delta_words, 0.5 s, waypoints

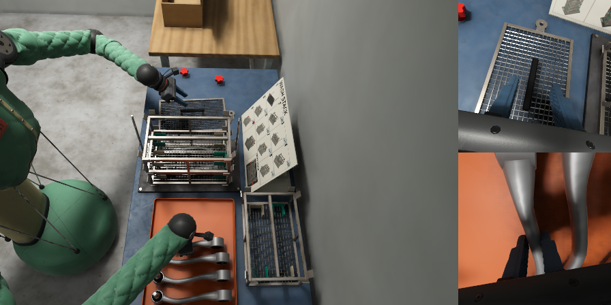R -94 1188 336, 0 100 1, 19 1 -98, 19. L -139 1101 964, 66 75 7, 10 0 -99, 45. Base. Camera 1221, 5 85 53, 100 -5 0

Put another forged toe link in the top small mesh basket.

R left 1 up 86 away 18 close 19 L right 0
